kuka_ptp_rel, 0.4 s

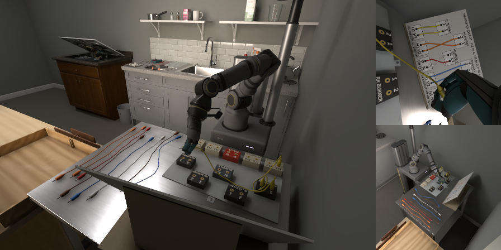R joints -53 35 -76 97 62 41 -76, 579 -39 252, 15 -35 -93, 92 40 -1, 0, tips 14 35 90, 16 42 91, 6 38 53. Torso joints 548. Base. Camera 1004 188 621, -78 -40 -49, -47 88 1

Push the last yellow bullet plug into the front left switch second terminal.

PTP_REL {A1 3.80, A2 0.10, A3 7.08, A4 3.23, A5 5.39, A6 -5.88, A7 -6.63}
SET_thumb({thumb_x 0.0, thumb_y 0.1, thumb_z 1.0})
SET_index({index_x 0.0, index_y 1.0, index_z 0.0})
